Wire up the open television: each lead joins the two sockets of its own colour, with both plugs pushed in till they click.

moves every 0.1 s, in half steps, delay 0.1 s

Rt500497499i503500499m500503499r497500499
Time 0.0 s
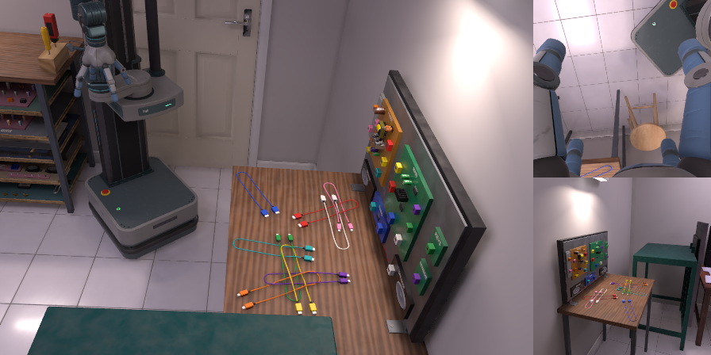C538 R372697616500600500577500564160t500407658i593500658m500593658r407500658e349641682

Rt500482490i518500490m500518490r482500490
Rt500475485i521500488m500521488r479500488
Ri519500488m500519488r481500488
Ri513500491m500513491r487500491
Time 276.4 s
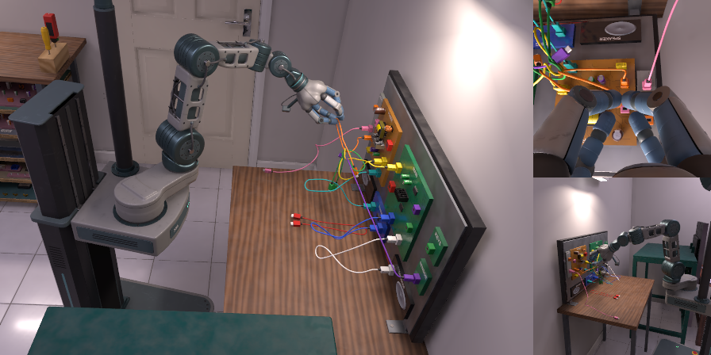C538 R575683573579562496547444568020t500486659i512500658m500526658r475500657e465627541

R501500513500494500500
R503500511
R501500507
R499500504500498500500
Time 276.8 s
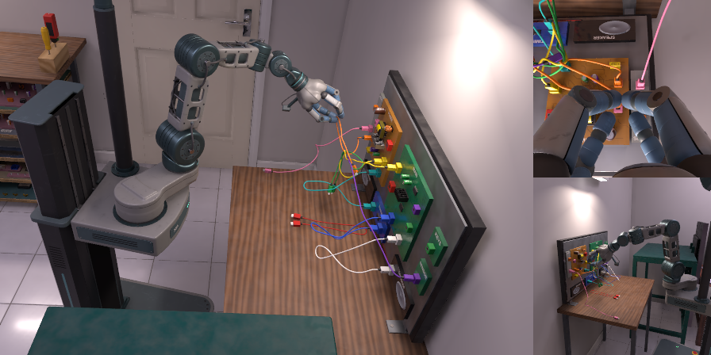C538 R575683575579562499545444570020t500487659i512500658m500526658r475500657e465627541

hold
R500498497
hold
hold
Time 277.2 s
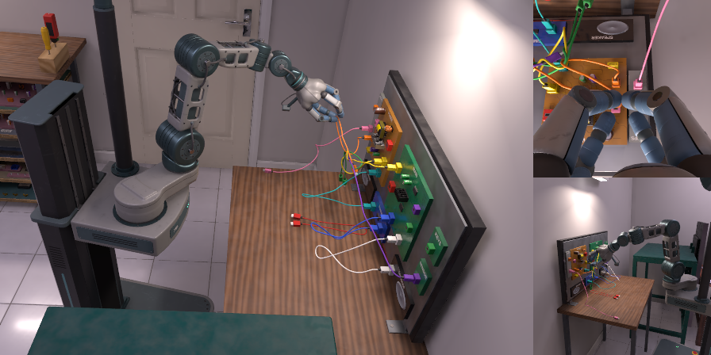C538 R575683576579562500544444570020t500487659i512500658m500526658r475500657e465627541

hold
hold
hold
hold
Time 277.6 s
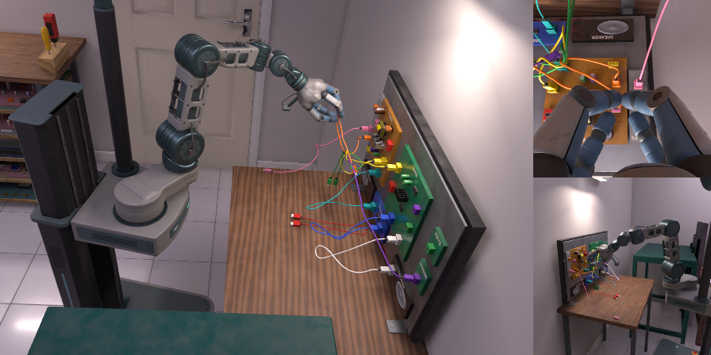C538 R575683576579562500544444570020t500487659i512500658m500526658r475500657e465627541

hold
hold
hold
hold
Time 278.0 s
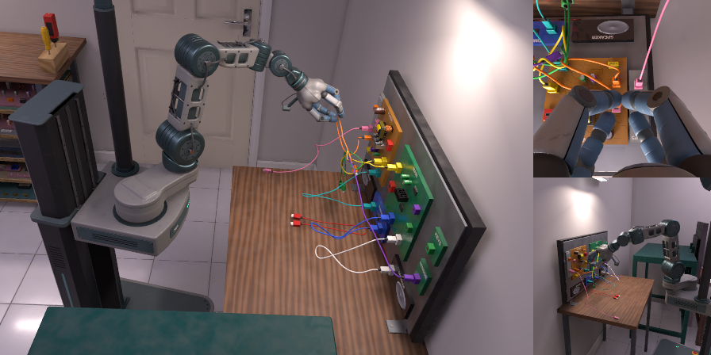C538 R575683576579562499544444570020t500487659i512500658m500526658r475500657e465627541

hold
hold
hold
hold
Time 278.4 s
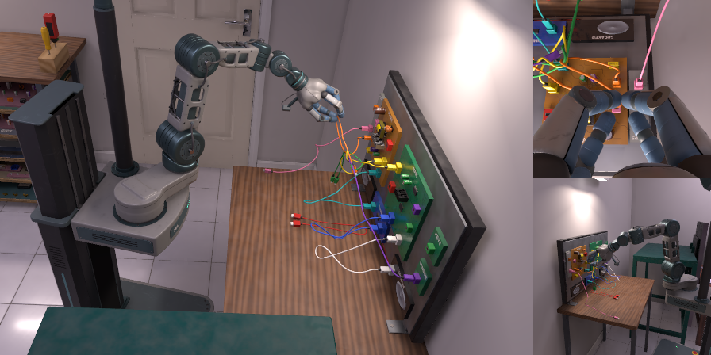C538 R575683576579562499544444570020t500487659i512500658m500526658r475500657e465627541

hold
hold
hold
hold
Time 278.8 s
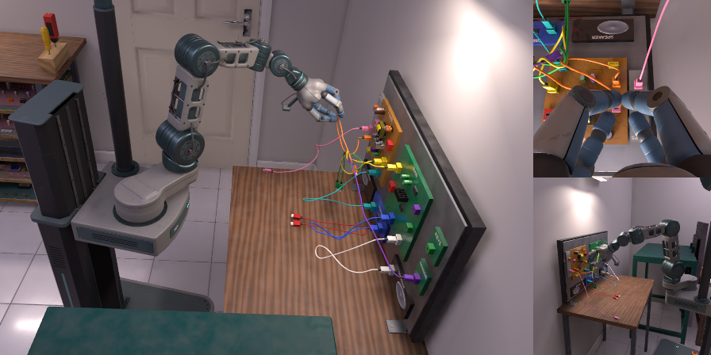C538 R575683576579562499544444570020t500487659i512500658m500526658r475500657e465627541

hold
hold
hold
hold
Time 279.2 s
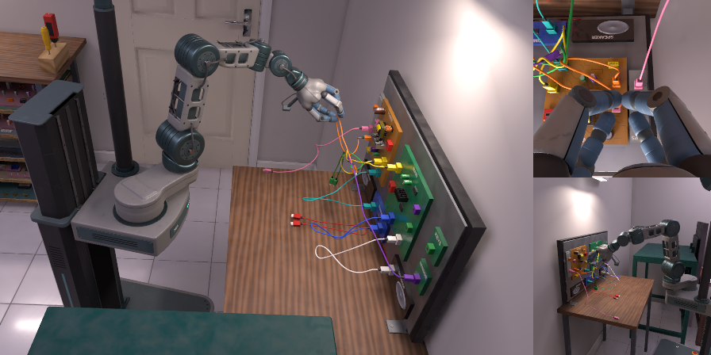C538 R575683576579562499544444570020t500487659i512500658m500526658r475500657e465627541

hold
hold
hold
hold
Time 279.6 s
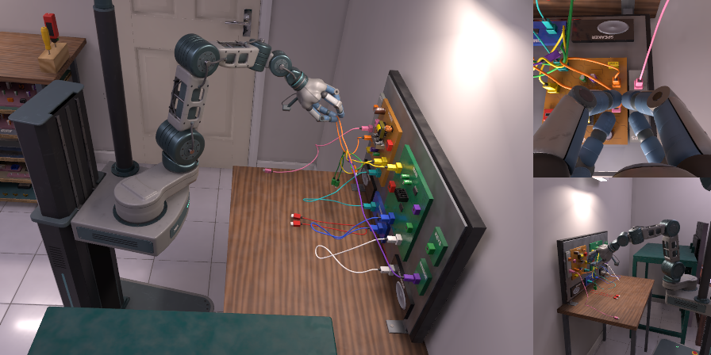C538 R575683576579562499544444570020t500487659i512500658m500526658r475500657e465627541

hold
hold
hold
hold
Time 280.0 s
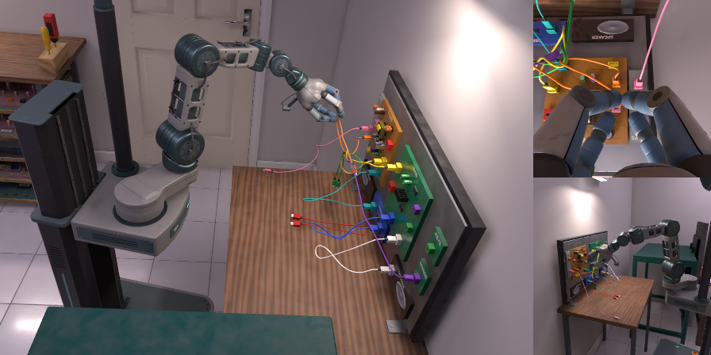C538 R575683576579562499544444570020t500487659i512500658m500526658r475500657e465627541

hold
hold
R500498500
R501496504
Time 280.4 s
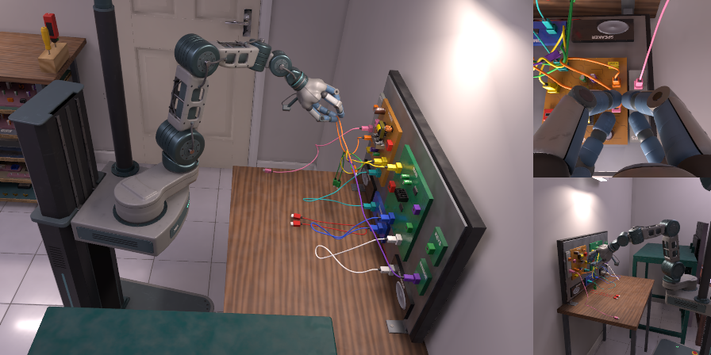C538 R575683576579562499544444570020t500487659i512500658m500526658r475500657e465627541

R501496510500498497500
R500496511
R500496511500496500500
R501494510500496500500
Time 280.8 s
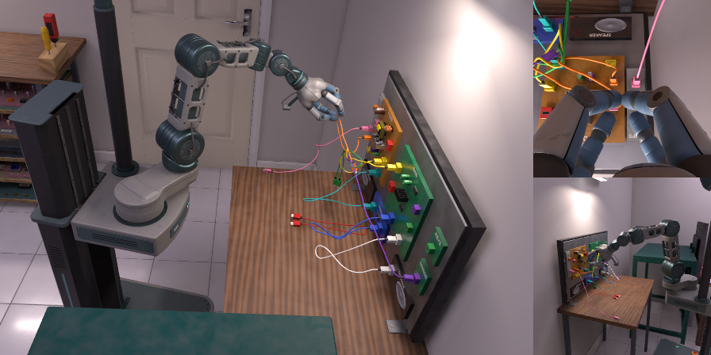C538 R575682577579561500543444571020t500487659i512500658m500526658r475500657e465627542

R501494510
R501494510501498499500
R500494511
R501494510500496500500
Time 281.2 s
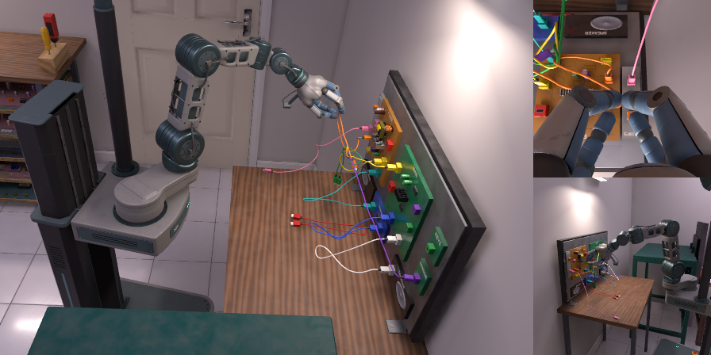C538 R575681579580561502541444571020t500487659i512500658m500526658r475500657e465627542

R501494513499496499500
R501494510
R500494511501498499500
R500494511501496499500
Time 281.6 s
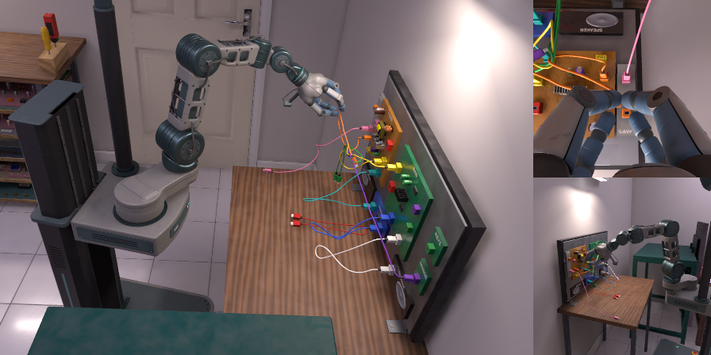C538 R576680581580560503540444572020t500487659i512500658m500526658r475500657e466627543

R501494510
R503494511
R501494513500498500500
R500494511499496499500
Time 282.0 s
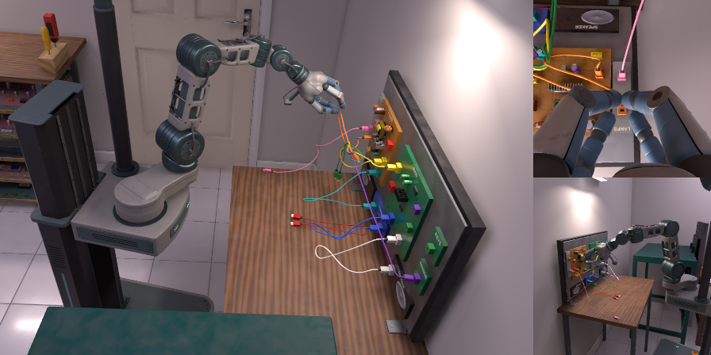C538 R576679584580560505538443573020t500486659i512500658m500526658r475500657e466627543

R500494511
R500494511501496499500
R501496513
R501494510
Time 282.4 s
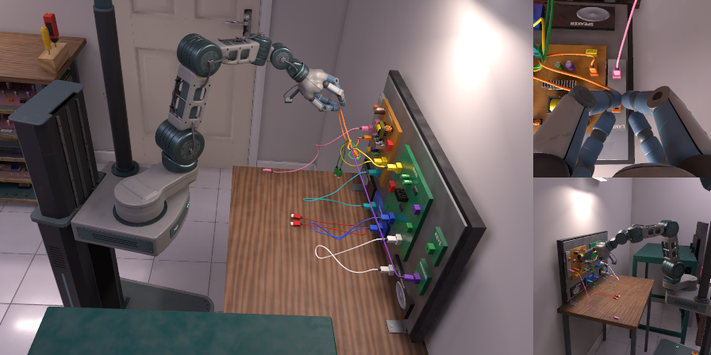C538 R576678586580559506536443574020t500486659i512500658m500526658r475500657e466627544

R500496511500498500500
R499496510
R500500497500500500500
hold
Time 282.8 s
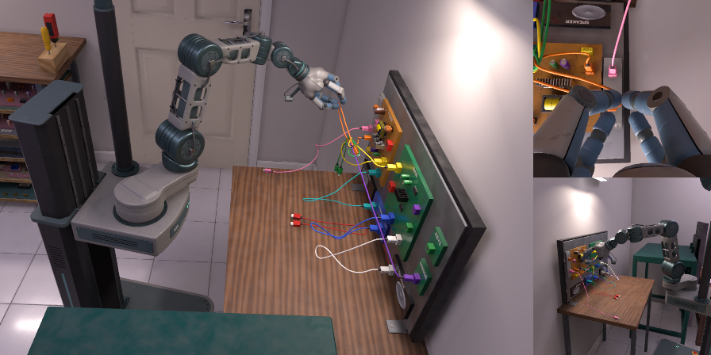C538 R577677588580559507535443574020t500486659i512500658m500526658r475500657e467628544

hold
hold
hold
hold
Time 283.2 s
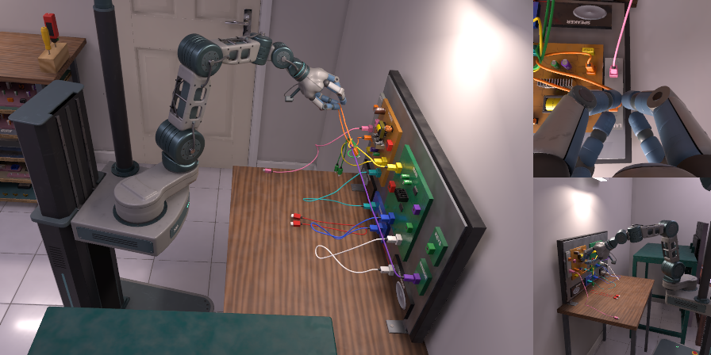C538 R577677587580559507535443574020t500486659i512500658m500526658r475500657e467628544

R499498501
R499496501
R499492501
R499490501
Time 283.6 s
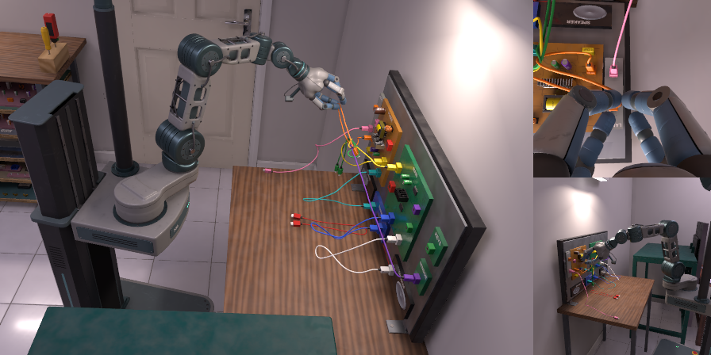C538 R577677587580559507536443574020t500486659i512500658m500526658r475500657e467627544

R499490501
R499490501
R499490501
R499490501
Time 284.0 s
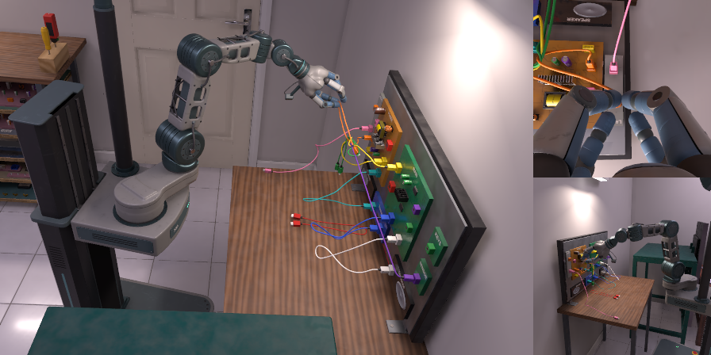C538 R577675587580559507536443574020t500486659i512500658m500526658r475500657e467627544

R499490501
R499490501
R499490501
R499490501
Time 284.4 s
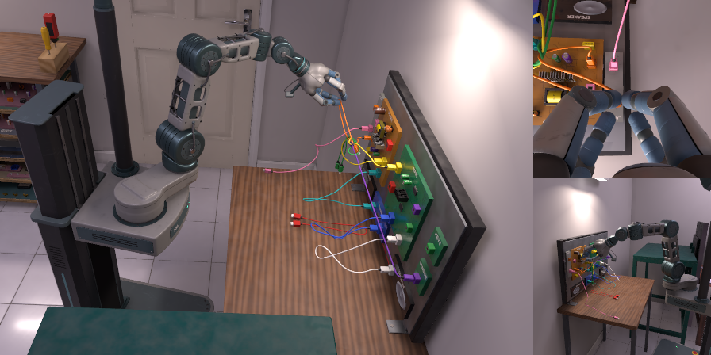C538 R576673587580559507536443574020t500486659i512500658m500526658r475500657e466627544

R500490503
R500490503
R500490503
R499490501
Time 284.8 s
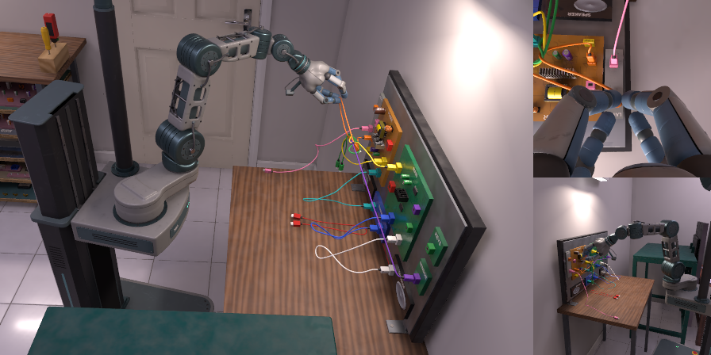C538 R577671587580559507536443574020t500486659i512500658m500526658r475500657e466627544

R497490503
R497490503
R500490500
R501490499
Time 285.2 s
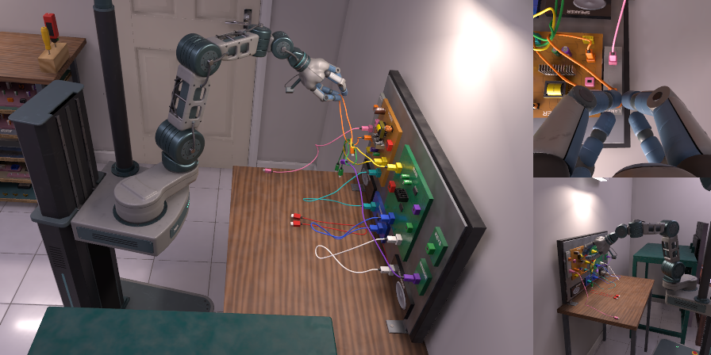C538 R576669587580559507535443574020t500487659i512500658m500526658r475500657e466627544

R501490499
R500490500
R500490500
R499490499
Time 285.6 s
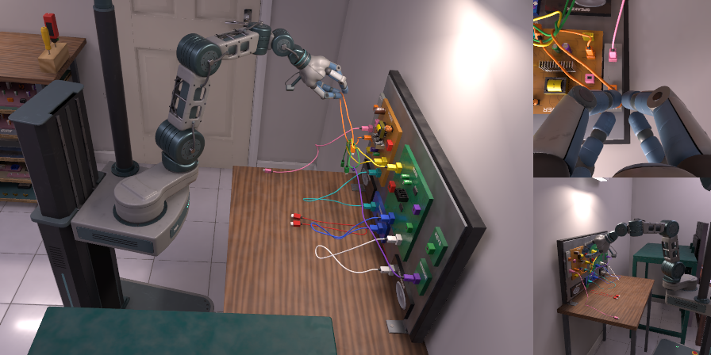C538 R576667587580559507535443574020t500487659i512500658m500526658r475500657e466627544

R499492499
R500494500
hold
hold
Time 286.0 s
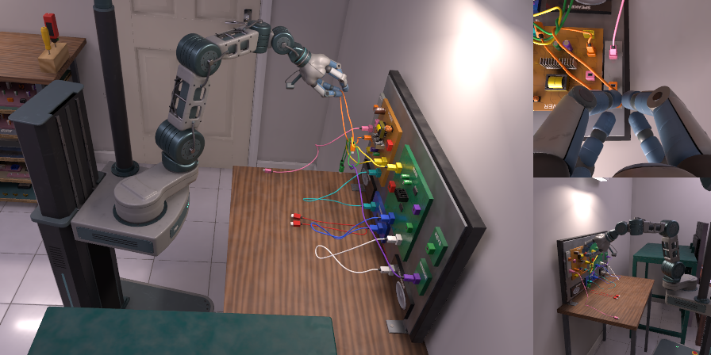C538 R576665587580559507535443574020t500487659i512500658m500526658r475500657e466627544

hold
hold
hold
hold
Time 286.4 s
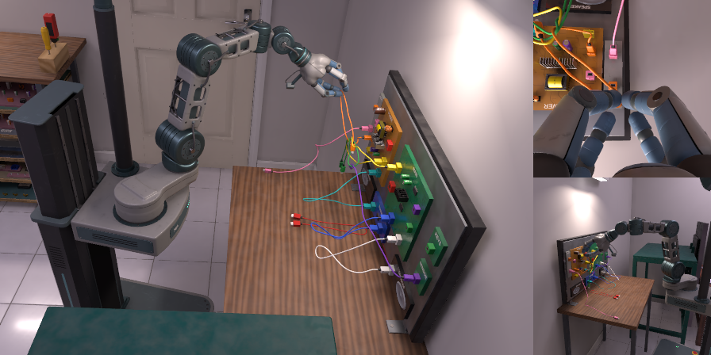C538 R576665587580559507535443574020t500487659i512500658m500526658r475500657e466627544

hold
hold
R500496503
R500494508
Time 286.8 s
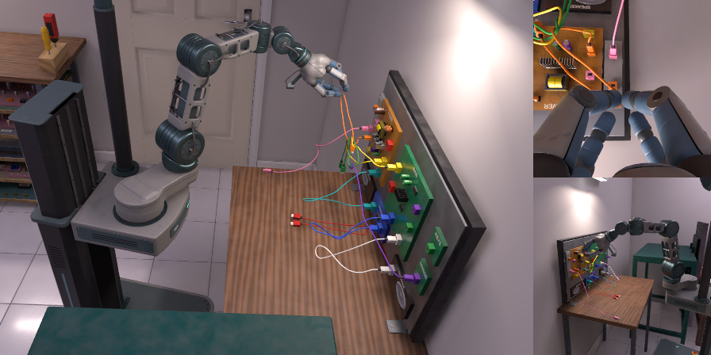C538 R576665587580559507535443574020t500487659i512500658m500526658r475500657e466627544

R500494511500500503500
R501494510
R501492510500500503500
R501492510
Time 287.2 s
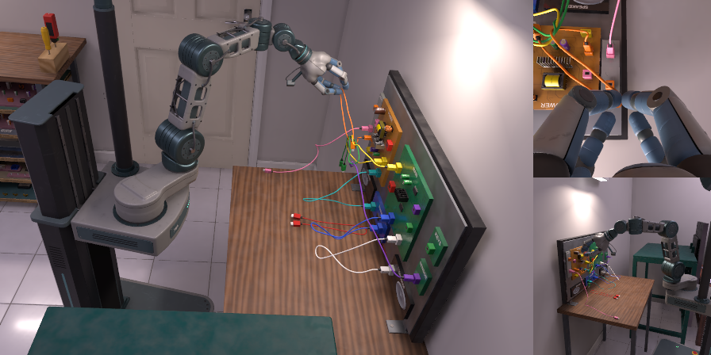C538 R576664589580560507536443574020t500487659i512500658m500526658r475500657e467628545

R501492510500498503500
R501492510
R503492508499500501500
R501492510499500501500
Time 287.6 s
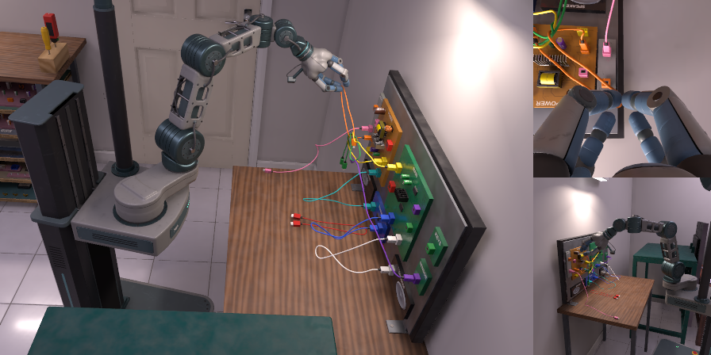C538 R577663591579561508537444574020t500487659i512500658m500526658r475500657e469629547

R500492511500500503500
R501494510500500503500
R501492510
R501492510500500503500
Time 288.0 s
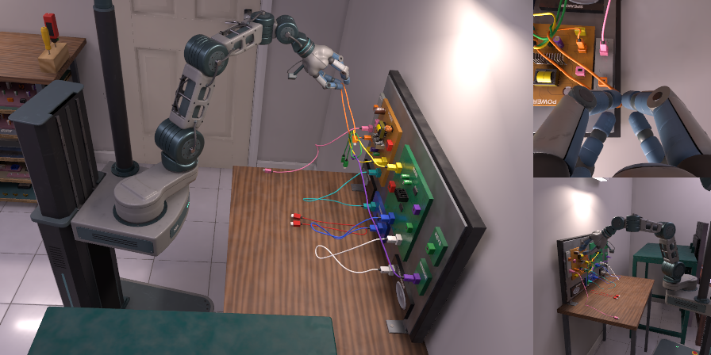C538 R577661593577563507538445574020t500487659i512500658m500526658r475500657e471630550

R501492510
R501494510500500503500
R501494510
R500492511499500501500
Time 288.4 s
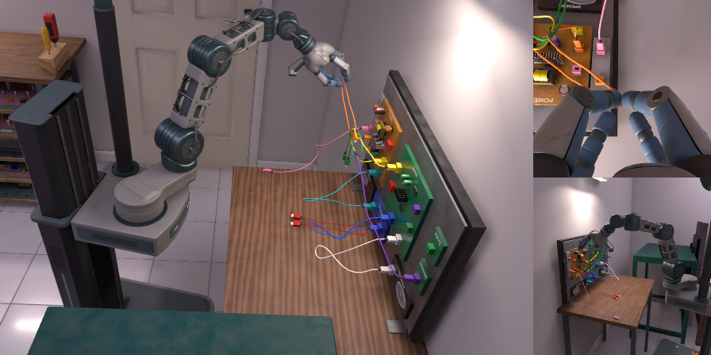C538 R578660595576564507539446574020t500487659i512500658m500526658r475500657e473632553

R501492510500500503500
R501492510
R503492508500500503500
R501492510
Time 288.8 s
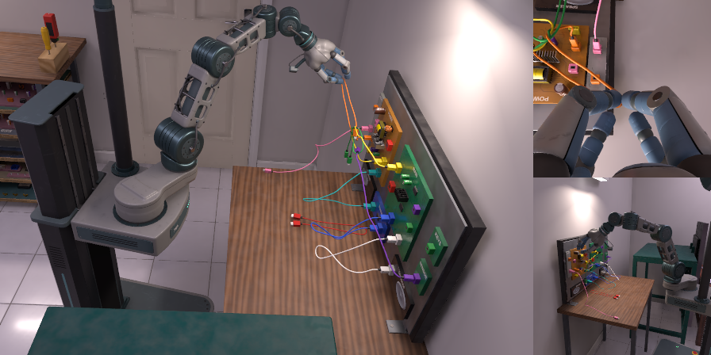C538 R578658597575566507540447575020t500487659i512500658m500526658r475500657e475634556

R500496508
hold
hold
hold
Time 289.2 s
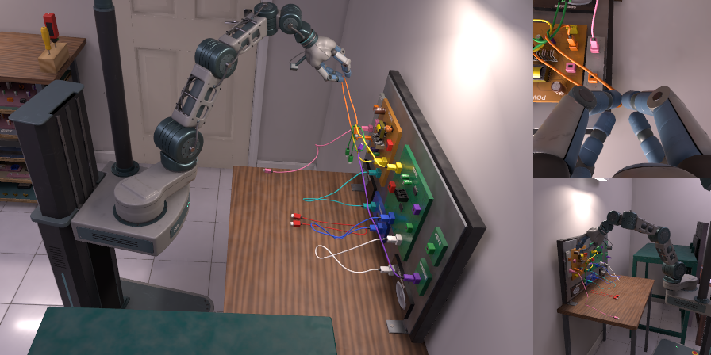C538 R578658599574566507540447575020t500487659i512500658m500526658r475500657e477636559

hold
hold
hold
hold
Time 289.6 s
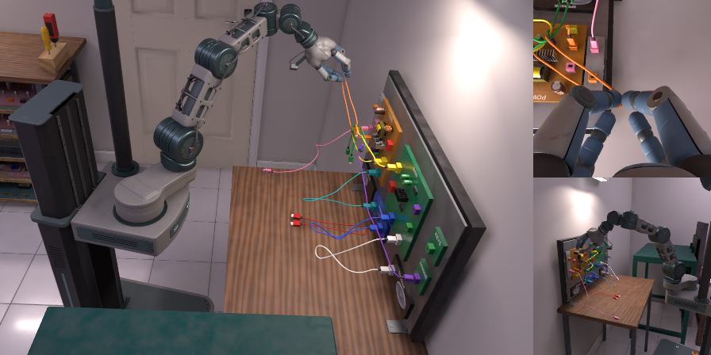C538 R578658599574566507540447575020t500487659i512500658m500526658r475500657e477636559

hold
hold
hold
hold
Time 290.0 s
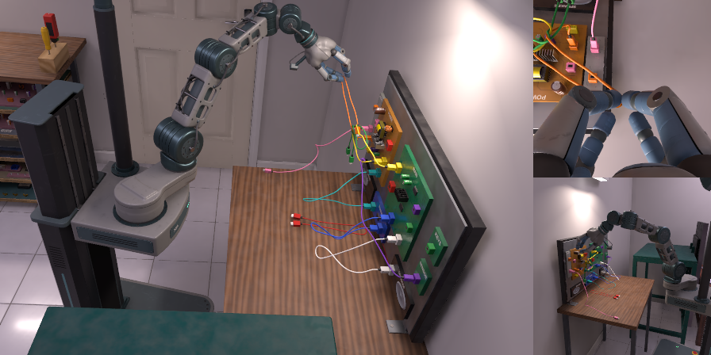C538 R578658599574566507540447575020t500487659i512500658m500526658r475500657e477636559

hold
hold
hold
hold
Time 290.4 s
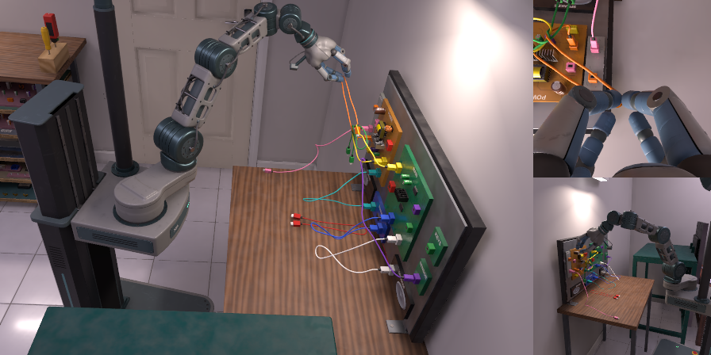C538 R578658599574566507540447575020t500487659i512500658m500526658r475500657e477636559

hold
hold
hold
R500498500
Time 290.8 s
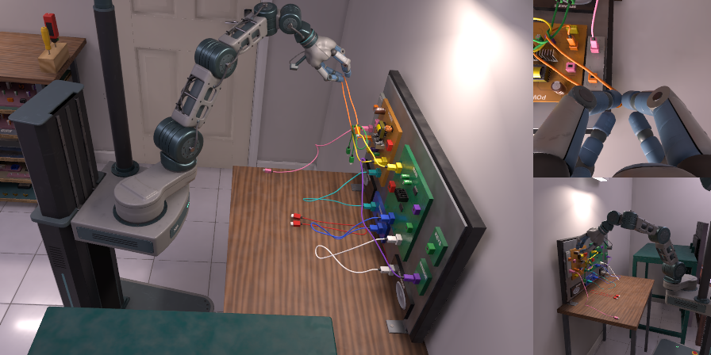C538 R578658599574566507540447575020t500487659i512500658m500526658r475500657e477636559

R500494500500500497500
R501490499
R501488499500502494500
R503488500500502494500
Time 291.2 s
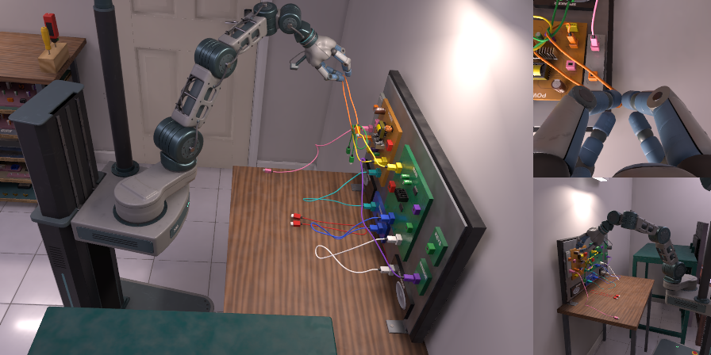C538 R578656599575565507540447575020t500487659i512500658m500526658r475500657e476636559

R501488501500502494500
R503488500500502494500
R503488500500502494500
R503488500500502494500
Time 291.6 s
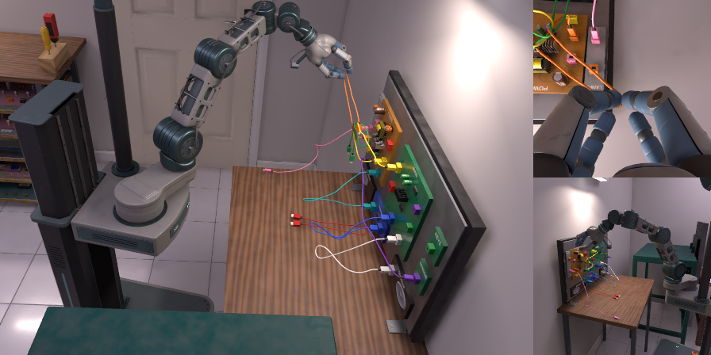C538 R579654599578563506539445574020t500487659i512500658m500526658r475500657e476636560

R503488500500502494500
R503488500501502493500
R503488500501502493500
R500488500500502494500
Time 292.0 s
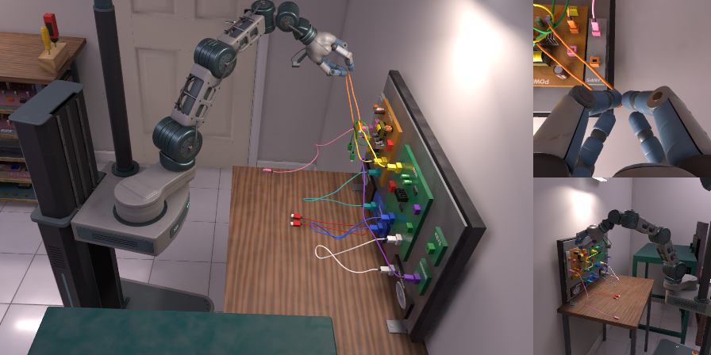C538 R580652598581559505537443573020t500486659i512500658m500526658r475500657e476636560

R501488501500502494500
R501488501500502494500
R503488500500502494500
R503488500500502494500
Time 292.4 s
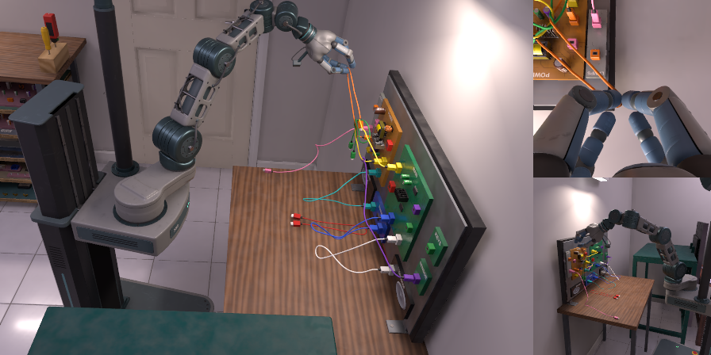C538 R580649598583556503536442573020t500486659i512500658m500526658r475500657e475636561

R501488501500502494500
R500488500500500494500
R501486501501500493500
R503486500501502493500
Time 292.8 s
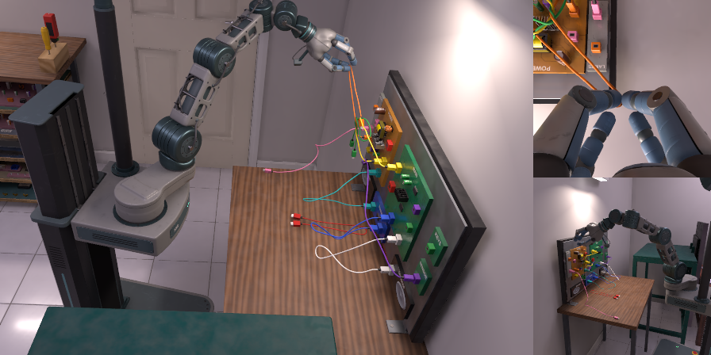C538 R581647598585553502535440572020t500486659i512500658m500526658r475500657e475636561

R501490501
hold
hold
hold
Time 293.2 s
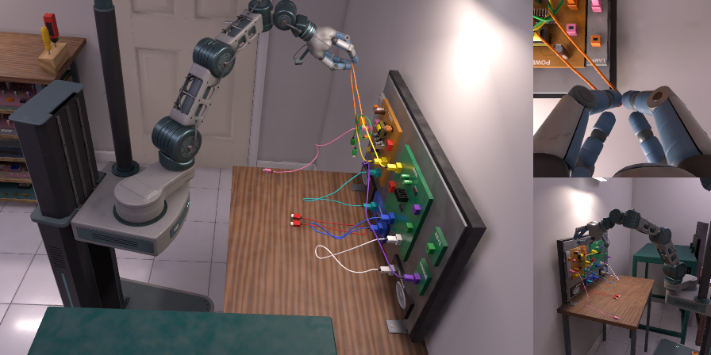C538 R582645598587550502534439572020t500486659i512500658m500526658r475500657e475636562

hold
hold
R499500501
R500502506501498499500
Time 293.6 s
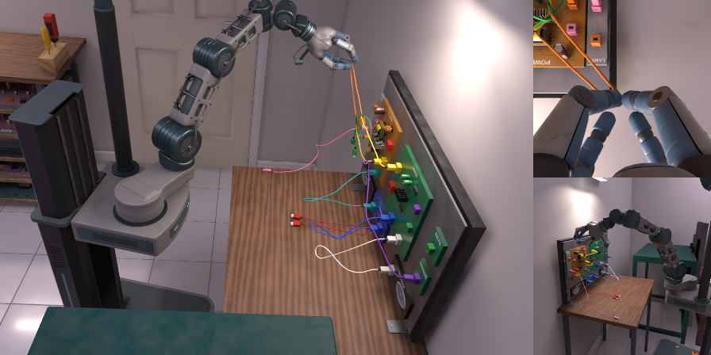C538 R582645598587550502534439572020t500486659i512500658m500526658r475500657e475636562

R501502510500496497500
R500504511500494497500
R500504511500494500500
R500504511501494499500
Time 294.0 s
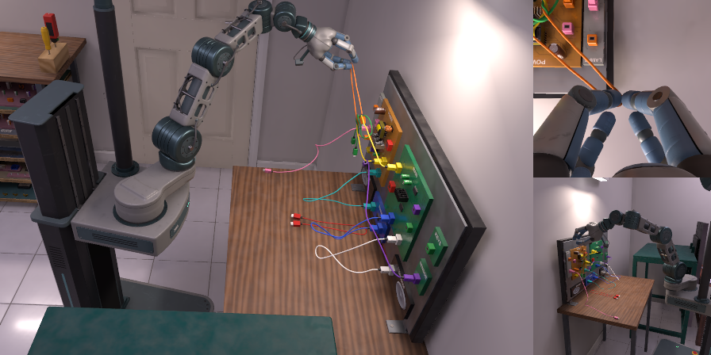C538 R582646600587549504531438572021t500486659i512500658m500526658r475500657e474635560

R500504511501494499500
R500504511500494497500
R500502511499494499500
R500504511500494500500
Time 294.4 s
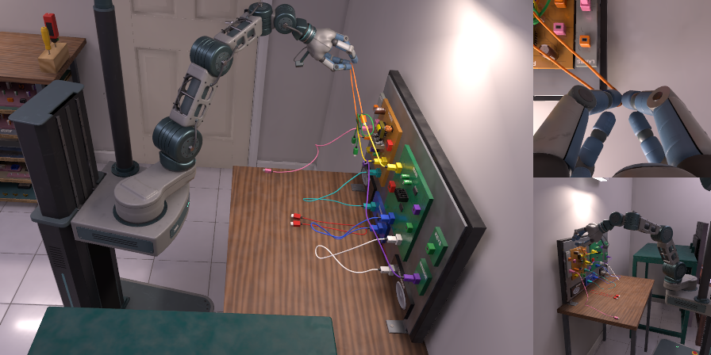C538 R582647602587548508528438573021t500486659i512500658m500526658r475500657e473634558

R500504511501494499500
R500504511
R500504511500494497500
R500504514
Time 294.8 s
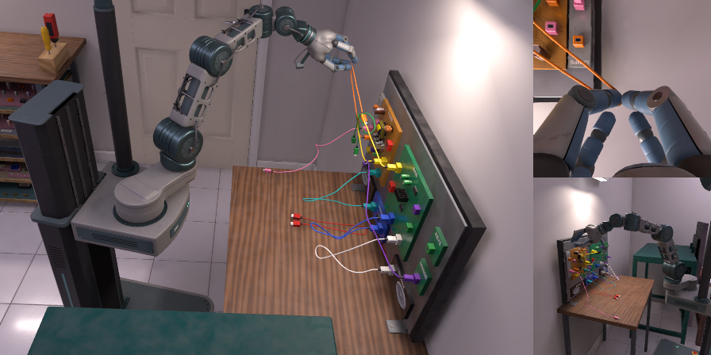C538 R583648604588547510525437574021t500485659i512500658m500526658r475500657e473633557

R499502513501494499500
R500502514501494499500
R500504511500494497500
R500504511499494499500
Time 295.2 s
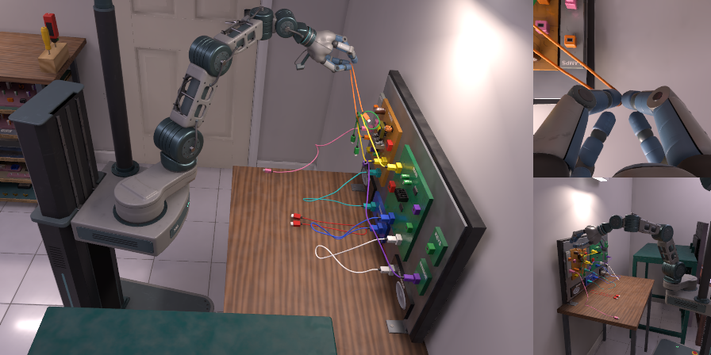C538 R583649606588546514521437575021t500485659i512500658m500526658r475500657e473633556

R500504514501494499500
R501504513501494499500
R501504513501494499500
R501504507500496500500i496500498
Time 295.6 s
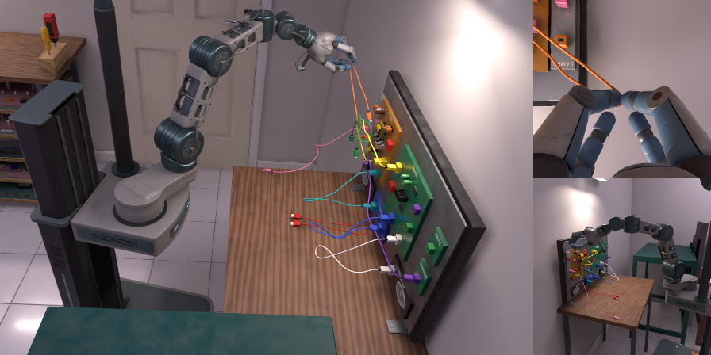C538 R584650609588545518517437575021t500486659i512500658m500526658r475500657e473632555

R501504507500494497500
R503504508500494497500
R503504508501494499500
R503506508500496500500
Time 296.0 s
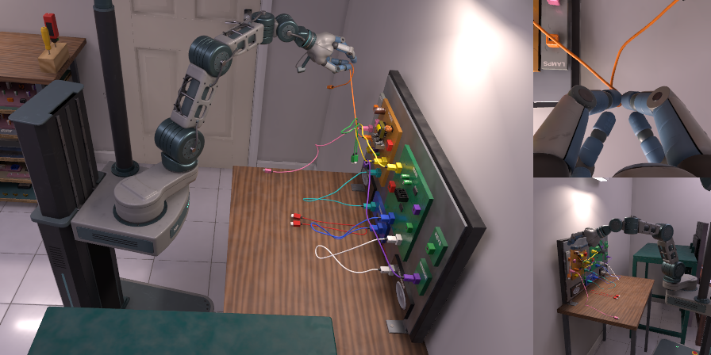C538 R584651611587544521514436576021t500486659i511500658m500526658r475500657e473632554

R501506510500496500500
R501504510500494497500
R501504510500494497500
R501504510501494499500
